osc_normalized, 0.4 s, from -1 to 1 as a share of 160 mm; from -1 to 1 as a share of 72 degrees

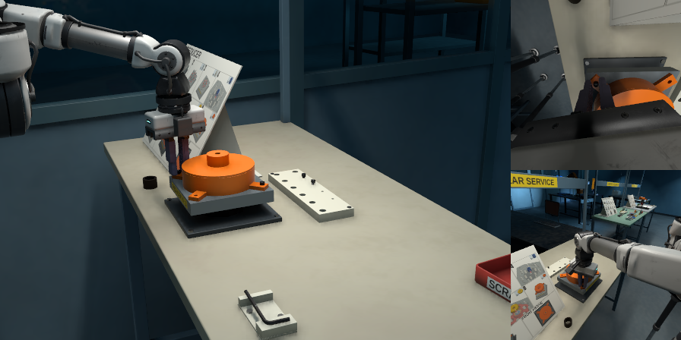R 569 214 85, -1 0 -100, 98 17 0, 13. Base. Camera 263 -946 490, 36 87 -33, 92 -39 -3

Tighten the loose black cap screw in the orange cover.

[0.000, 0.000, 0.000, 0.000, 0.000, -0.041, 0.99, 0.000, 0.000, 0.000]
